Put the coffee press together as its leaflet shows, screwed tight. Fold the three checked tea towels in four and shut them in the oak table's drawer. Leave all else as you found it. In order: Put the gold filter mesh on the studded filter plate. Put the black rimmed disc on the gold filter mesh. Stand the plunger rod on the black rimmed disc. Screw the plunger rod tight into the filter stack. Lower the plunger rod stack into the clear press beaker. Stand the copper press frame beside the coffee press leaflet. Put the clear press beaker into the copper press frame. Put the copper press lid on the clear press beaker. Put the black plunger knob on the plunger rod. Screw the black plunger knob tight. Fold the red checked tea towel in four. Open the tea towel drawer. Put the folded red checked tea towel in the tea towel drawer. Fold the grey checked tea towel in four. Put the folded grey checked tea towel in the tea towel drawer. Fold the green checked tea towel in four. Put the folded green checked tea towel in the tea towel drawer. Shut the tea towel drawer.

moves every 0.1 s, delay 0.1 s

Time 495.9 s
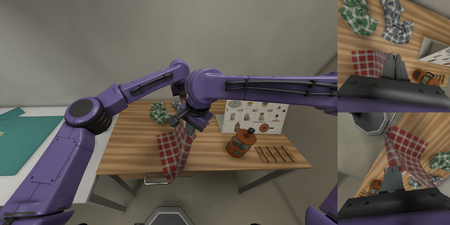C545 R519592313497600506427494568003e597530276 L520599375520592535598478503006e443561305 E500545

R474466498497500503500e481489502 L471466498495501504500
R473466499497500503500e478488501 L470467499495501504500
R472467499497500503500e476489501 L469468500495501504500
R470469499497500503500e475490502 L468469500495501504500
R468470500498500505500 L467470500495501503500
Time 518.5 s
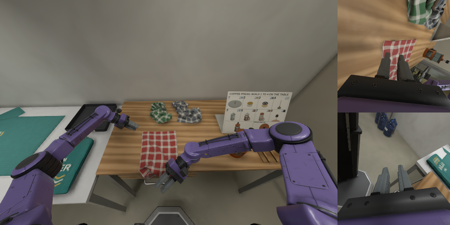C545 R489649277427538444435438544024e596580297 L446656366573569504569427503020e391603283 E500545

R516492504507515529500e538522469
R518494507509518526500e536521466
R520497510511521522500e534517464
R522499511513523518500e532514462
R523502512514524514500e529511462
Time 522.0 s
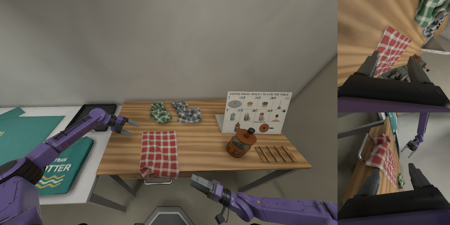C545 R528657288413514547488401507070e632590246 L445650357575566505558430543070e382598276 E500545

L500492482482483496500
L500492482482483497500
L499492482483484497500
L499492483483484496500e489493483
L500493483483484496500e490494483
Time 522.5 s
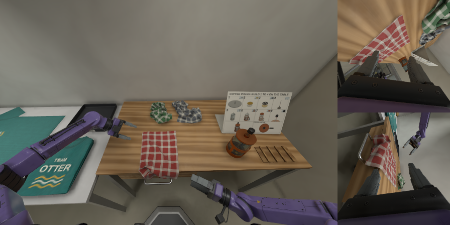C545 R528657288413514547488401507070e632590246 L445646349577564508540443572070e376594268 E500545

L500494483483483496500
L500495482483483497500
L500496482482483496500
L500495483482484496500
L500496483482484496500
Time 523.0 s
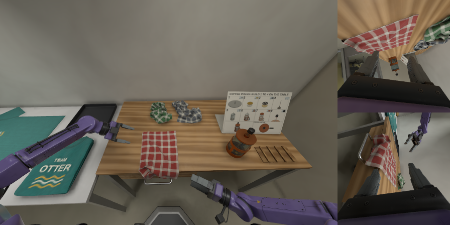C545 R528657288413514547488401507070e632590246 L445644342578562512515463592070e372590261 E500545

L500497483483484497500
L501498483483483497500
L501499483483483497500
L501499484483483496500
L500500484483484495500
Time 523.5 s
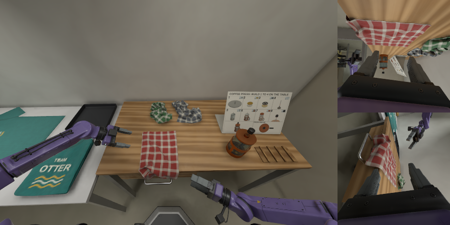C545 R528657288413514547488401507070e632590246 L445642335577562516490488599070e369586254 E500545

L501500483483486494500
L501500483484487492500
L502500482485488491500
L502501482485488491500
L503500482485488491500
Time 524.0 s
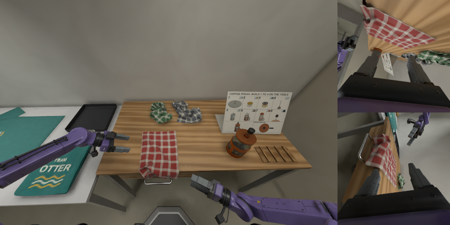C545 R528657288413514547488401507070e632590246 L446642327580557518469514594070e367583247 E500545

L503501482485488491500
L503501482485488491500
L504501482485488491500
L503502481485488491500
L504502481485488491500
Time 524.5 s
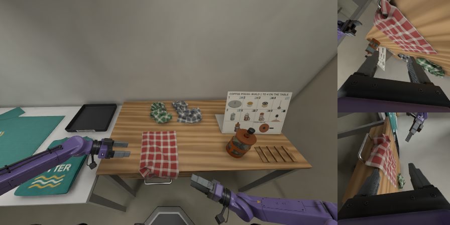C545 R528657288413514547488401507070e632590246 L447642319584551520456539581070e366580241 E500545

L503502482485488491500
L504502482485488491500
L504503483486487491500
L504503482485487491500
L503503483485488491500
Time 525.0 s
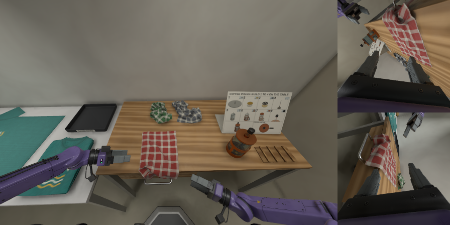C545 R528657288413514547488401507070e632590246 L449642311586545526450562560070e366577234 E500545

L503503483485488491500
L503504484486488490500e501492490
L503504484486488491500e501490491
L503505485485488491500
L503504486485488491500
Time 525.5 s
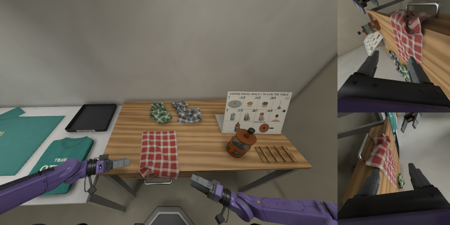C545 R528657288413514547488401507070e632590246 L450643304586539533450579535070e366574229 E500545

L503505486485488491500
L503505487485488491500
L503506488485488491500
L502506489485487491500
L502506489485487491500
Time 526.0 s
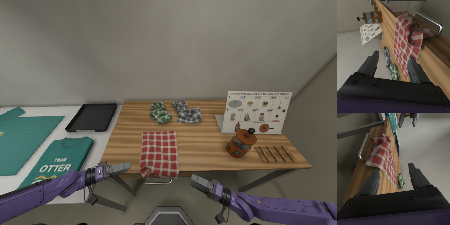C545 R528657288413514547488401507070e632590246 L451645299584536540458591507070e366571226 E500545

L502507490486488491500
L502507491489490492500
R500502500500500499500 L501509492492492493500
R500505501 L501511493496495494500
R499508501 L502514493499497495500
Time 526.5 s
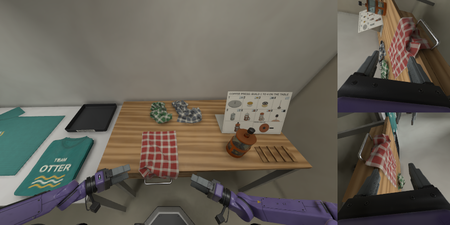C545 R528657288413514547488401507070e632590246 L452648295582533547470594485070e367572223 E500545

R498512502499500499500 L502519493502499496500
R498514503 L502523493503499496500
R498518503 L501527494503499496500
R497520503500500499500 L502529494502499496500
R496522504 L502531495502499496500
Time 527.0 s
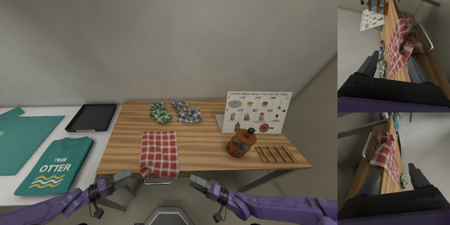C545 R527662289413515546487401507070e631592250 L453656292583527550477596487070e366578227 E500545

R496522504499500499500 L502533495502499496500
R497523504499500499500 L501533496502499497500
R498521504 L501531496502499497500
R498519504500500499500 L501527497502500497500
R498515503 L501523497
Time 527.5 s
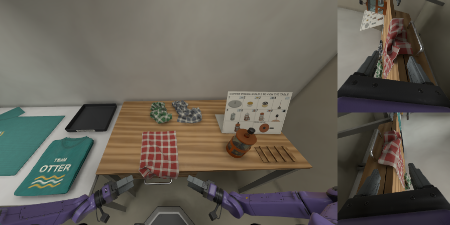C545 R525671291413516546486401508070e627598257 L453669290583520551483598489070e367587241 E500545

R498511502500500499500 L501517498501500498500
R499508501 L500511499
L500506499
hold
L500502500
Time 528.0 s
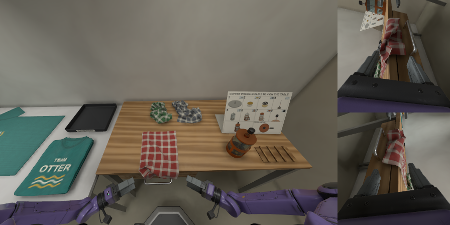C545 R525675292413517546485402508070e625601259 L454675289584517552485598491070e369592248 E500545

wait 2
R501499500499500499482 L501503499500499500486
R501495500 L502505498501499499500
R502489499499500498500 L503510496501499498500
R503484499498499497500 L505515494502500497474
R505478499497499495500 L506520493502499497500
